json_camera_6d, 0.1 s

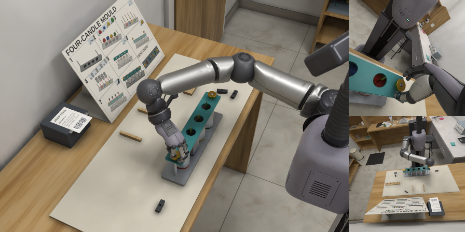R 3 105 1190, 0 70 72, 62 56 -55, 40, tips 12 13 105, 20 66 106, 6 66 105, -9 34 56. Base. Camera 1063, 0 -69 -72
{"arm": {"position": [0.003, 0.105, 1.190], "rotation": [0.783, -0.448, 0.431, 0.622, 0.561, -0.546], "gripper": 0.040, "thumb": [0.012, 0.013, 0.105], "index": [0.020, 0.066, 0.106], "middle": [0.006, 0.066, 0.105], "ring": [-0.009, 0.034, 0.056]}, "base": [0.000, 0.000, 0.000]}

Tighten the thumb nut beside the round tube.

{"arm": {"position": [0.004, 0.112, 1.199], "rotation": [0.783, -0.448, 0.430, 0.622, 0.561, -0.546], "gripper": 0.040, "thumb": [0.012, 0.012, 0.105], "index": [0.020, 0.066, 0.106], "middle": [0.006, 0.066, 0.105], "ring": [-0.008, 0.034, 0.056]}, "base": [0.000, 0.000, 0.000]}
